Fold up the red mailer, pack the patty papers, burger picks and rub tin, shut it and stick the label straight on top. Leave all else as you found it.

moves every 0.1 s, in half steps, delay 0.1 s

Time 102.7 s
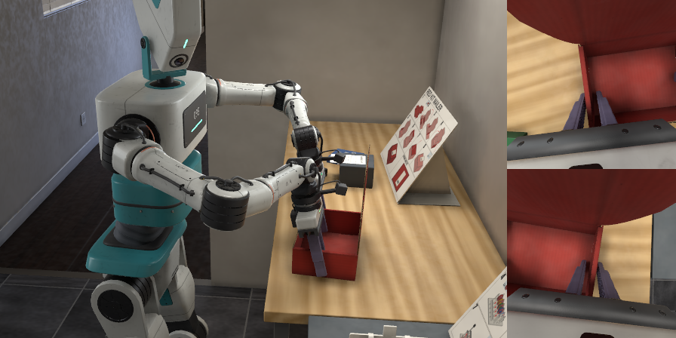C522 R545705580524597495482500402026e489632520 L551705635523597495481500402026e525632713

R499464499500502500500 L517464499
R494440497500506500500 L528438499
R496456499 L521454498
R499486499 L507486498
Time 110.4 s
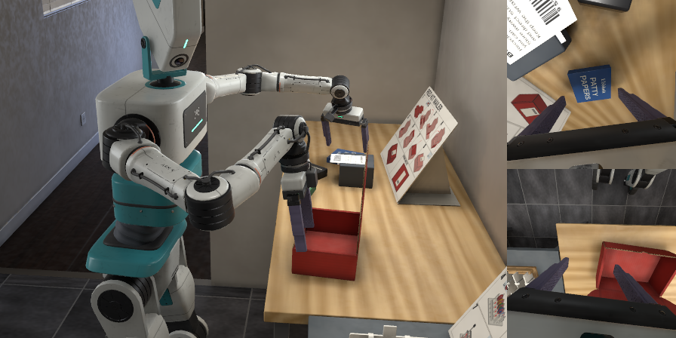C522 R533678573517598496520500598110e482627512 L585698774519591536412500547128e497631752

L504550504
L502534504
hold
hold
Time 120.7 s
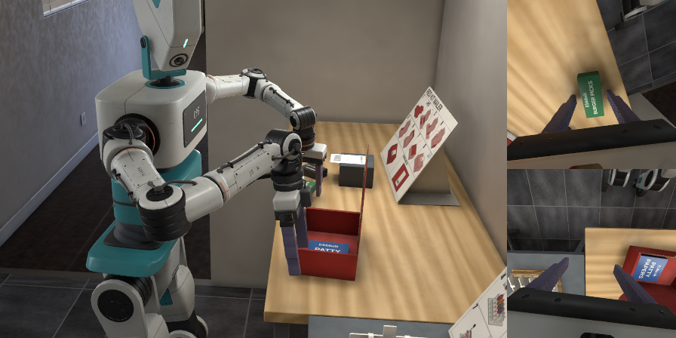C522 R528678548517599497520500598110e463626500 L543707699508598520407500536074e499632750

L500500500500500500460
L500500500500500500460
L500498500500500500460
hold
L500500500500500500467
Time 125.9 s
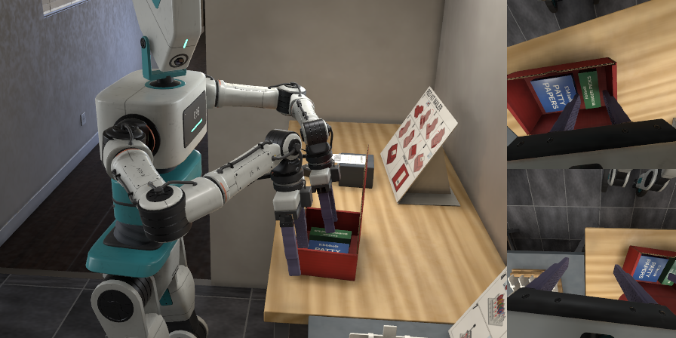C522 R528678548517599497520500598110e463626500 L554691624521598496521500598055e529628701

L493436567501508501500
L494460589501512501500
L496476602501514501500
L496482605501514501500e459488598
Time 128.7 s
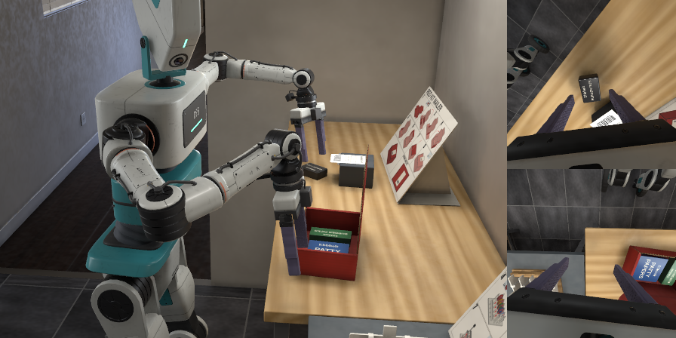C522 R528678548516599497520500598110e463626500 L553697738515598486569500572085e470622764

L503552497
L501550499
L501532499
L500510500
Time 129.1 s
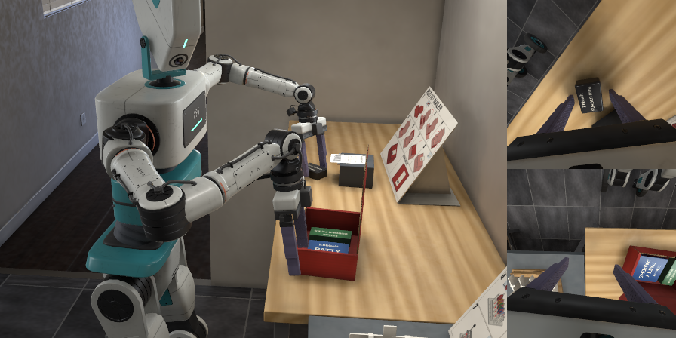C522 R528678548517599497520500598110e463626500 L553706738515598486569499572085e471624764

hold
L499498501500500500460
L500500500500500500460
L500500500500500500460
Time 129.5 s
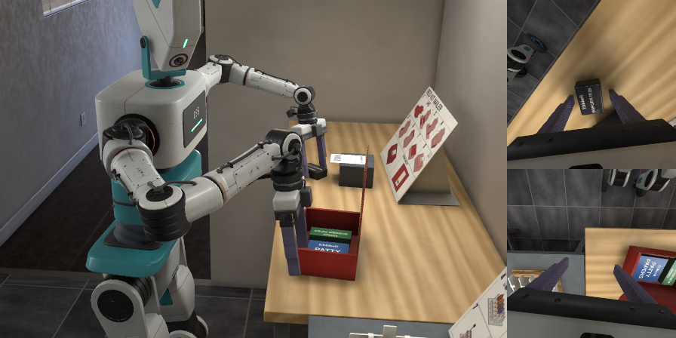C522 R528678548517599497520500598110e463626500 L553706738516598486569499572072e471624764

L500500500500500500471
L500500500
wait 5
R513480482521528500500 L482460484
R528462469543554501490 L466424463
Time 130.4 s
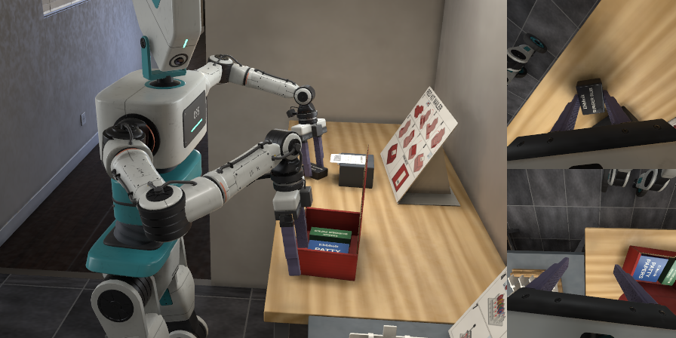C522 R528678548516599498522498597110e461626499 L553706737515598486569500572054e470623764

R539456478548564504500 L459422438500496500500
R550460499549564509480 L462444420500492503500
R559462516547562516500 L468464408500488503500
R560462523548562519490 L469470401499488501500
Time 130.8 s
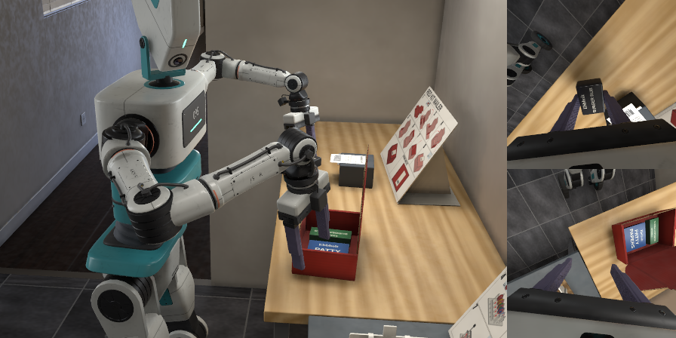C522 R538668544517595526565469569090e462627499 L544691723516598488566499575054e467621765

R559460521546560523500 L469470398499488501500
R558462520548556528490 L467472400499488501500
R560462523547554532500e545494525 L469474401499488501500
R560464523547552538490 L470472399499488501500
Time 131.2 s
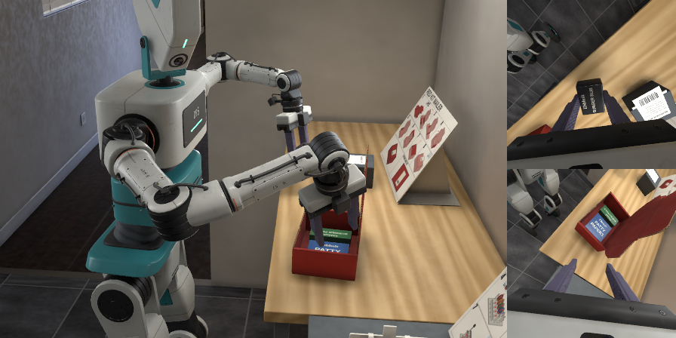C522 R551660549516584552593470521070e471626504 L537685701517598489558499581054e476624763

R559462521546550542500 L473474399499488501500
R556466519541544541500 L477476398499488501500e593508455
R535478513527526524500 L485478394499488501500e603502437
R511492502509510508500 L494480394500488500500
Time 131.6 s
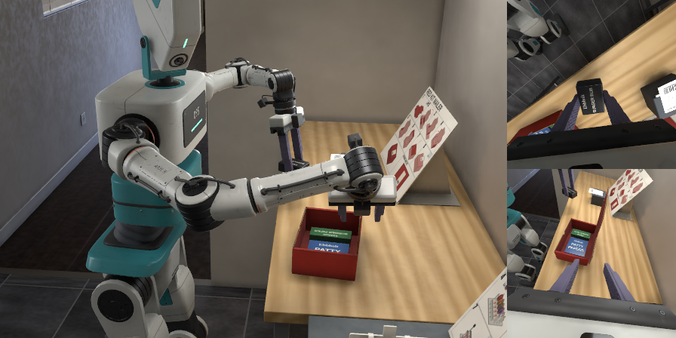C522 R563652554514568572598499482060e482626512 L532679679518598491550499586054e497626752

R500500497 L504486392499488499500
L511488393499488499500
L514490393497488500500
L515490392497488500500e566490395
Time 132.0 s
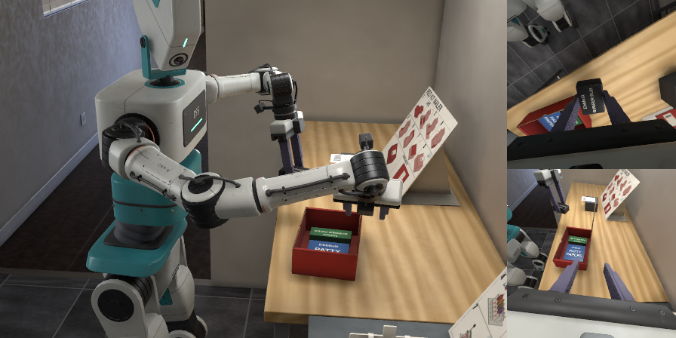C522 R563652554514567573598501480060e481625512 L533676655519598493542499591054e518627730

L519494393499488499500
L524498394499488499500
L528504395499488499500
L531510398499488499500
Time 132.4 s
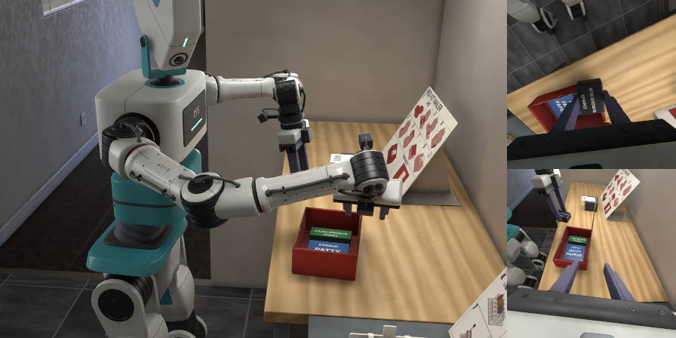C522 R563652554514567573598501480060e481625512 L537675632519598495533499594054e528625706

R500500500 L535516399497490497500
L537520401497490497500
L539520401497488497500
L536518408499488499500
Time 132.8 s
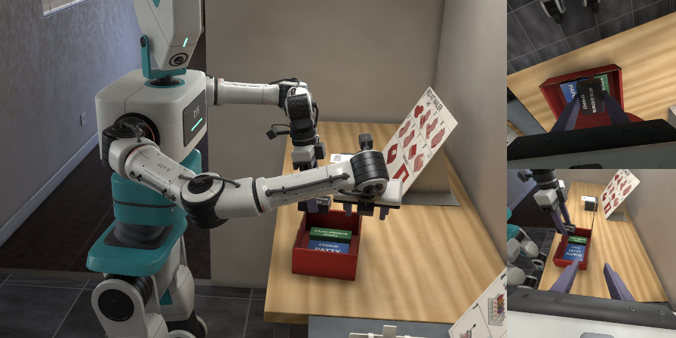C522 R563652554514567573598501480060e481625512 L545679609520598496524499597054e529626683

L522512444
L509504481
hold
hold
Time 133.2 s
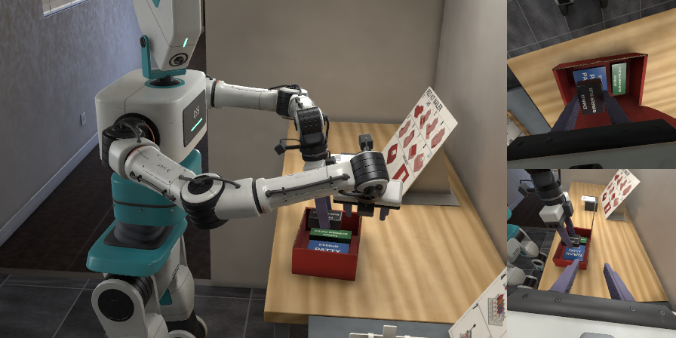C522 R563652554514567573598501480060e481625512 L548681599520598497520499598054e528626676

hold
hold
L506534500e500508503
L508568500
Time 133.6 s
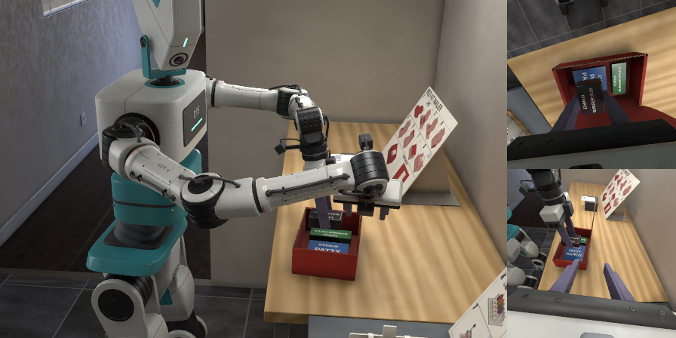C522 R563652554514567573598501480060e481626512 L549682599521598496521499598054e529627676

L506576500
L501566501499500499500
L500552500
L500536500500500500511
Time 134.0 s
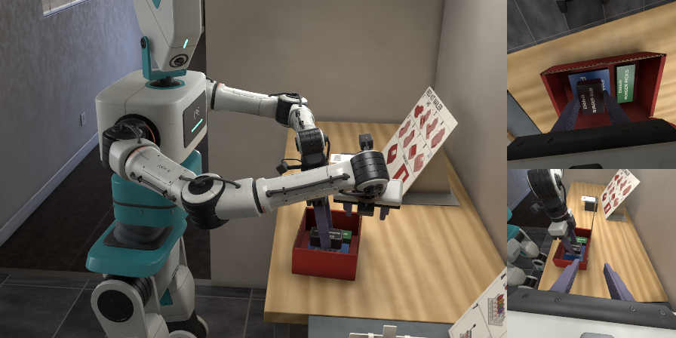C522 R563652554514567573598501480060e481626512 L550698600521598496520499598054e528634677

L500518500
hold
hold
hold
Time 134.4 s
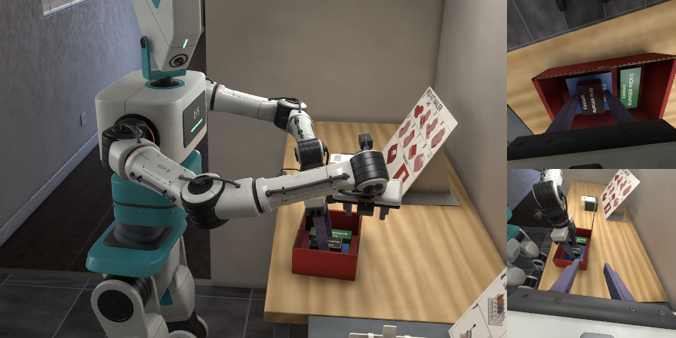C522 R563652554514567573598501480060e481626512 L550701599521598496520499598065e528636676

hold
L494456500
L490412508497498500500
L491398524492488503500e509456541
L496408545482476508500e509468568
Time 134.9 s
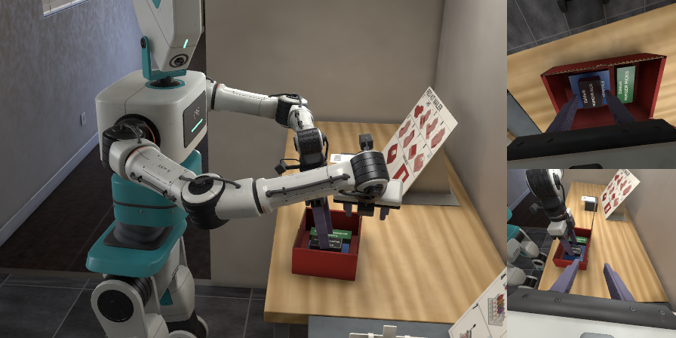C522 R563652554514567573598501480060e481626512 L548689601521598495519501598065e529629680

L504422566474464514500e504484596
L508434580470456518500
L510438587468454523500
L510440587469454525500
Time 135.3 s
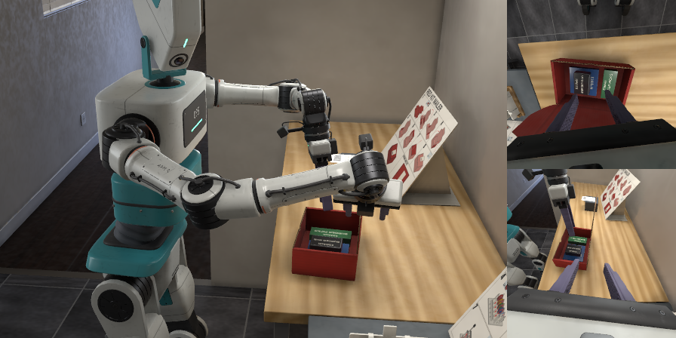C522 R564652554514567573598501480060e481626512 L549672616514597480490522597065e528628704

L515446590469452528500
L520456594470452530500
L527470598472454534500
L534482596473456538500
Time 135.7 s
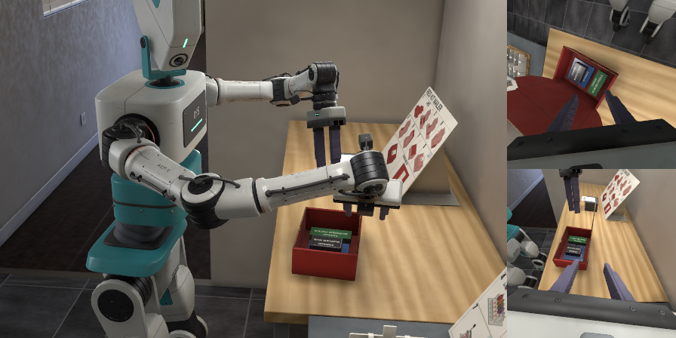C522 R563652554514567573598501480060e481626512 L553661636505592460451537579065e519631727

L545490593474454541500
L556492584475454542497e469504542
L572486552475456548500
L586476513477456549500
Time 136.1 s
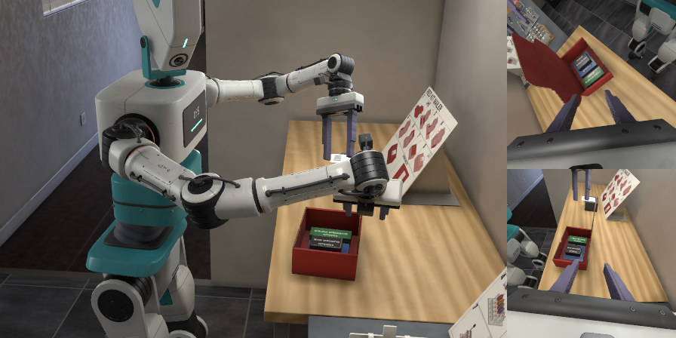C522 R563652554514567573598501480060e481626512 L564658655494581442418528549065e514633734

L588474480481462548500
L582472464483468542500
L555480469491478527500
L522492485
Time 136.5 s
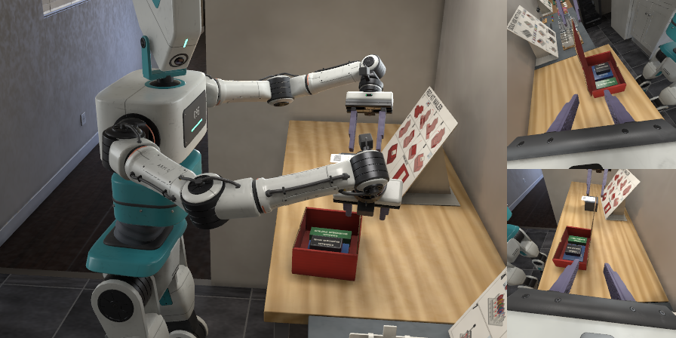C522 R564652554514567573598501480060e481626512 L582652651484567428403502523062e524629718

hold
L500500500500500497497
hold
R500500500501500499500
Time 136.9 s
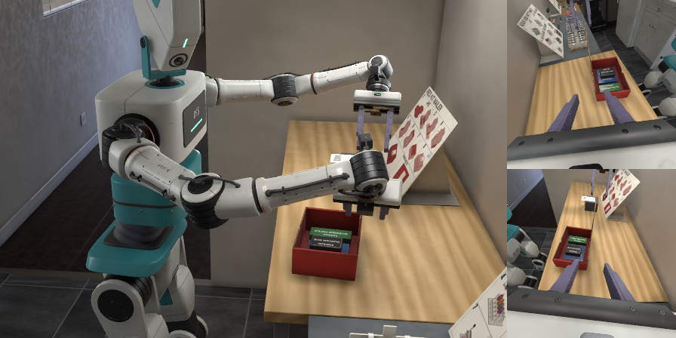C522 R563652554514567573598501480060e481626512 L583651651485567427402500521062e524629718

R494506519514500497500 L510510495
R486512542528502493500 L525526488499500501500
R493528564525502496500 L535534483497500500500
R508548580513500498481 L537536483497500500500
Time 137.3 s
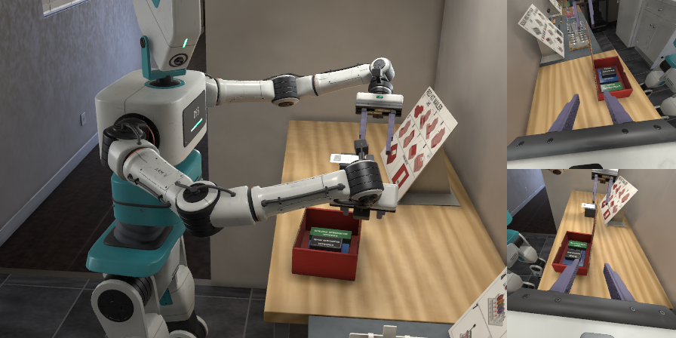C522 R562654560517557580598500479060e477633509 L587655649484566427402500521059e526628712

R517558594 L533536482497500500500
R520560594500500500478 L526538478497500500500
R516552577e521520522 L516536468
R511538556500500500479 L505534462
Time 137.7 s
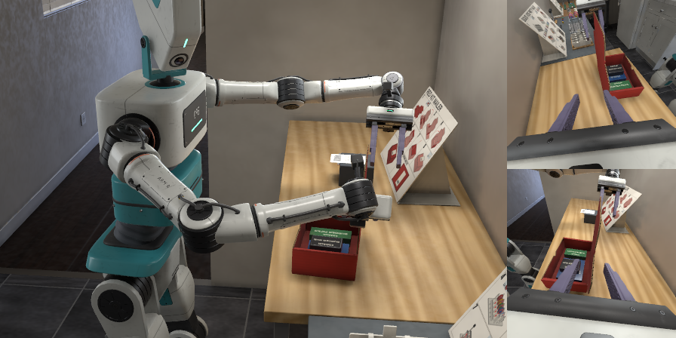C522 R565666580516554582598501480045e481640514 L593663644484564425402500521059e529626698

R507522534 L498532460
R504514520500500500465 L494528459
R503508508 L494520471
L499508489
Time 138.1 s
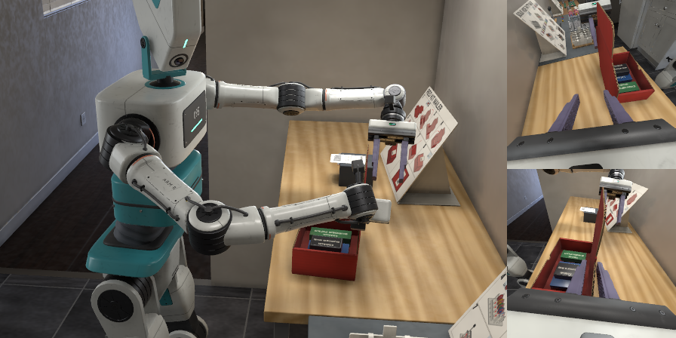C522 R567671587516554582598501480004e482642516 L592670635484565425402500521059e529631698

R499500501
hold
hold
L479500511
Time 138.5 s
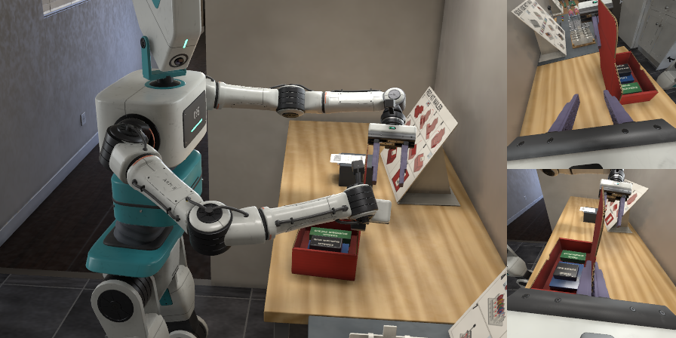C522 R567671587516554582598500480003e482642516 L592670635484565425402500521059e529631697

L457500523e476542592
L446502526e470536595
L441500503
R503500497500504500500 L437500477
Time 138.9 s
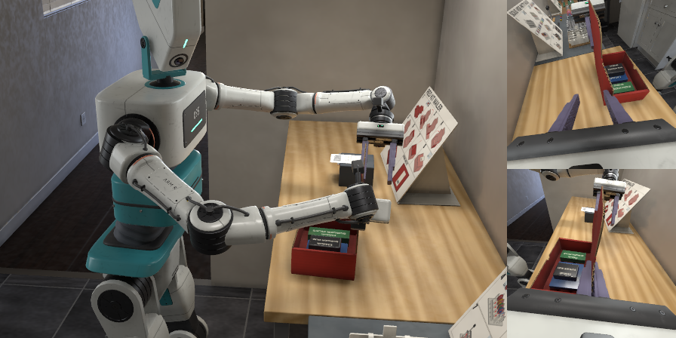C522 R566671587515554583598500482003e483642516 L582670638486565425402501520059e523639716

L445500450
R506500500 L463500434
L488502430
L503502438499500501466
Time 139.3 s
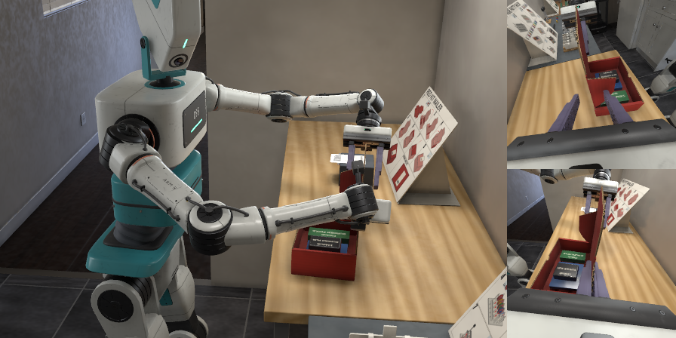C522 R567671587517554582598501480003e482642516 L574670626484565426402501521059e522642715

L497500459
L486500482
L488500495
hold
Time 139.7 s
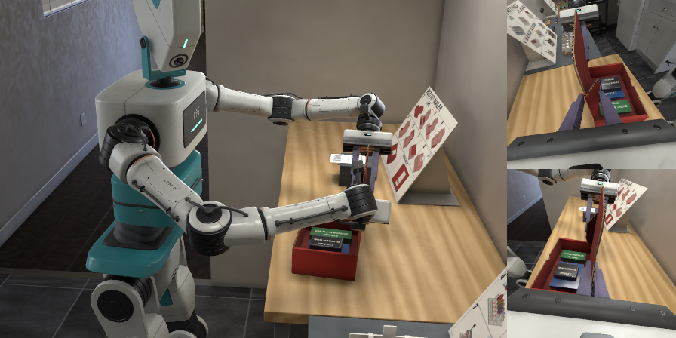C522 R567671587517554582598500479002e482642516 L572670621484565425402500521025e523643713

hold
L500500500500500500474
hold
hold
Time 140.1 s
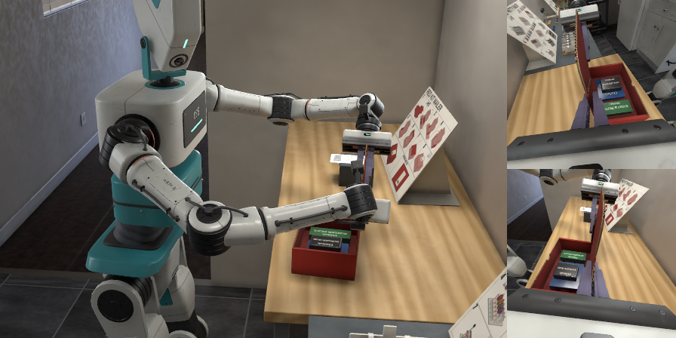C522 R566671587516554582598500481003e482642516 L572670621484565425402500521007e523643713

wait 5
R501500499500502500527
hold
hold
hold
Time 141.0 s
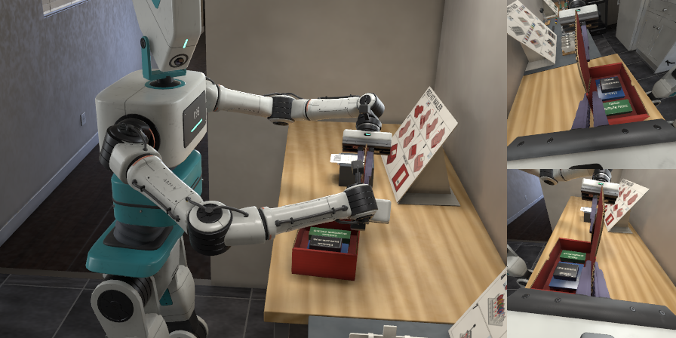C522 R567671587517554582598500480026e482642516 L572670621484565425402500521007e523643713

hold
hold
R498498490500500500511
R492486455
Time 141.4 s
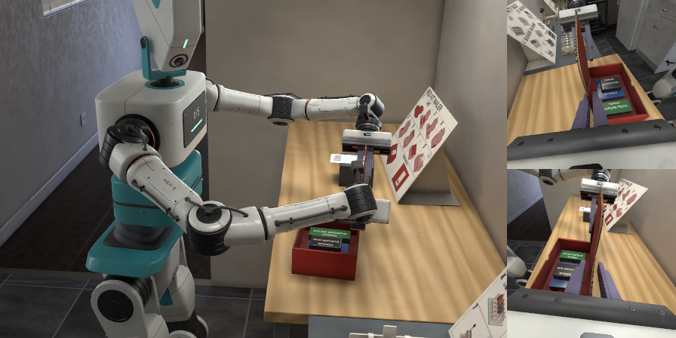C522 R566671586517554582598500480041e482642515 L572670621484565425402500521007e523643713

R488472418500500500510
R484466402
R486468403500500500510
R496472407
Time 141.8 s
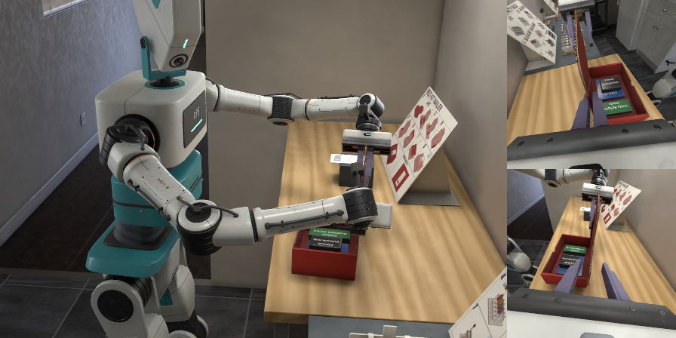C522 R564664567517554582598500479061e477638510 L572670621484565425402500521007e523643713

R510484417
R529502451
R543518482
R551524495
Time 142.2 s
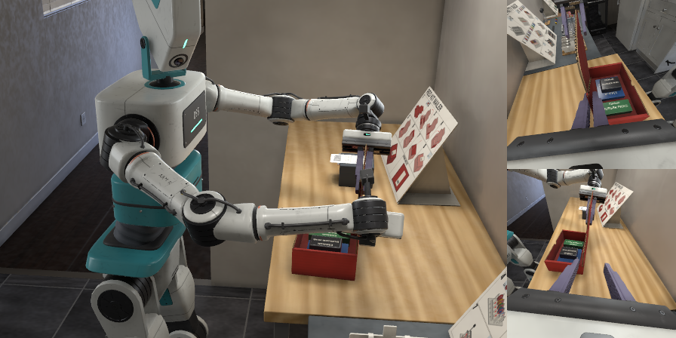C522 R569664555517554583598500480061e484635516 L572670621484565425402500521007e523643713

R549528512
R538532551
R517532567e500522503
R478518539
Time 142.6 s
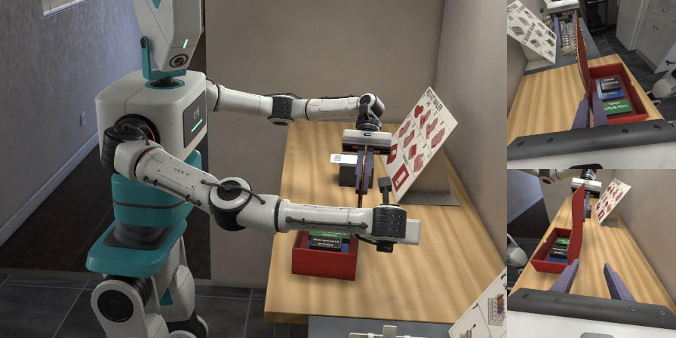C522 R576670563516554582598500480061e492635524 L572670621484565425402500521007e523643713

R444504508
R438500514
R445500539
R465500565
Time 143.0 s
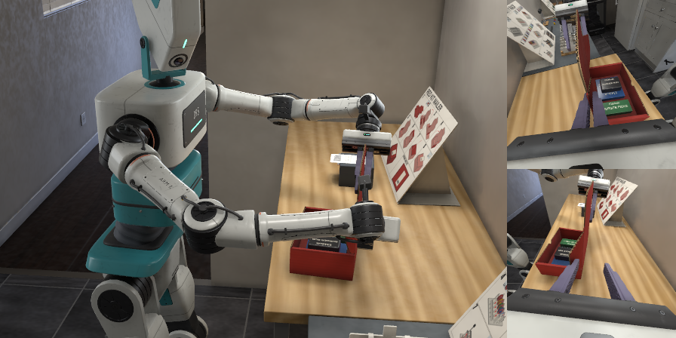C522 R565670568518555582598500479060e478641512 L572670621483565426403500523007e523643713

R488500576
R514500570
R528500558501498501464e535496530
R517500540
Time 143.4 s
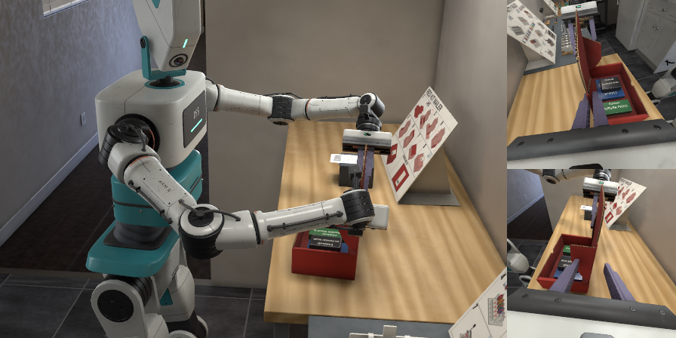C522 R566671582516554582598500480061e481642515 L573670621484565425402500521007e523643713

R497498521
R492500509
hold
L499500499
